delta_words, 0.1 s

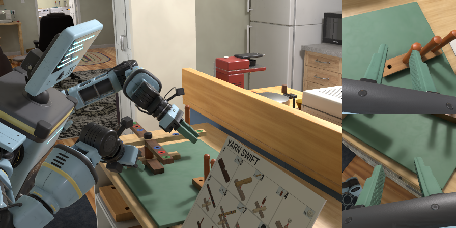R -126 506 1224, 31 65 70, 91 0 -41, 44. L 60 497 1431, 74 66 -12, -17 1 -99, 33. Base. Camera 682, -1 28 96, 100 3 0

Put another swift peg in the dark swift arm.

R right 0 tipaway 0 L right 21 down 14 near 33 ccw 1 B500500500
